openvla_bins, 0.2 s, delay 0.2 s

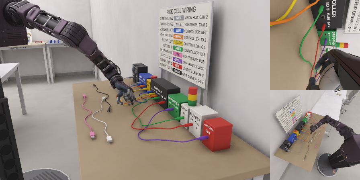R -44 70 1015, -10 89 -44, 98 2 -17, 11, tips 14 22 91, 15 57 92, 6 36 63, -8 33 56, -18 33 50. Base. Camera 417, -2 -95 -30

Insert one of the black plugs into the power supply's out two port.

127 128 127 128 128 128 36 128 128 128 128 128 128 128 128 128 128 128 128 128 128 128 102 147 142
